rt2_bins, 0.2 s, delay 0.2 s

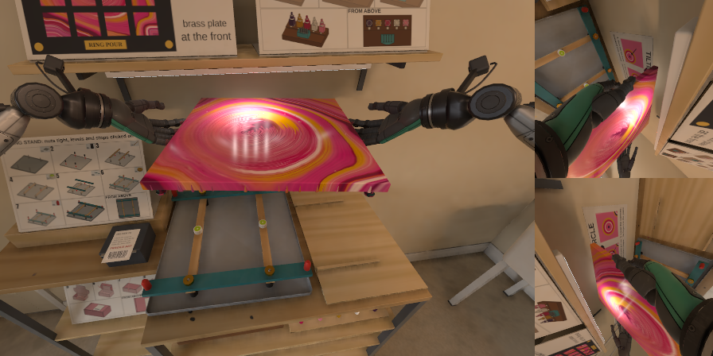R 569 -189 490, 51 85 14, 43 -11 -90, 15, tips 69 88 87, 30 114 118, 5 122 125, -19 114 119, -42 98 103. L 570 193 489, 50 -86 13, -43 -11 90, 16, tips 69 -87 87, 30 -114 118, 6 -122 125, -19 -115 119, -42 -97 103. Base. Head 0 38. Camera 87 0 665, 79 0 -62, 0 -100 0

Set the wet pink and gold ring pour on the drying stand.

0 128 128 128 128 128 128 217 128 128 128 128 128 128 128 128 128 128 128 128 128 128 128 128 128 128 128 128 128 217 128 128 128 128 128 128 128 128 128 128 128 128 128 128 128 127 132 130 128 128
